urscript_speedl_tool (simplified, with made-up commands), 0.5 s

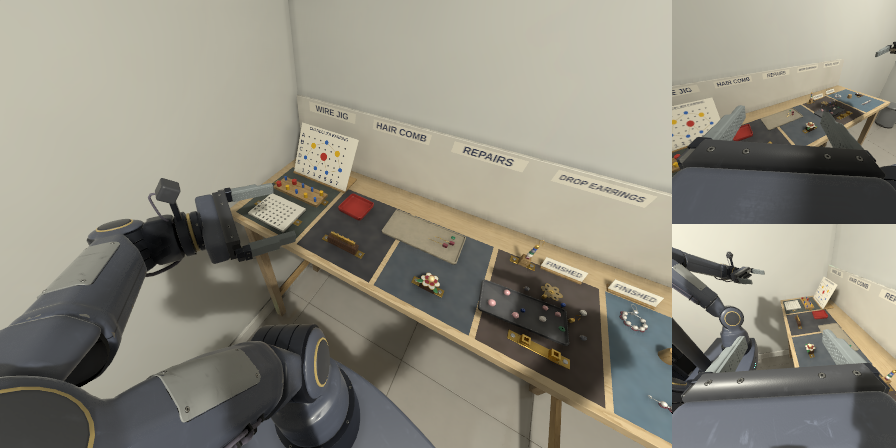R 406 296 108, -77 25 59, 61 1 79, 110. L -105 325 331, 89 11 45, 44 12 -89, 110. Base. Camera 645, 0 73 68, 100 0 0

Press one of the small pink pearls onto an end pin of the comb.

right: speedl(in_tool([-0.062, 0.042, 0.017, -0.27, -0.15, 0.13]), a=5)
right: rq_move(0)
left: speedl(in_tool([0.000, 0.000, 0.000, 0.00, 0.00, 0.00]), a=5)
left: rq_move(0)
set_base([0.000, 0.000, 0.000])
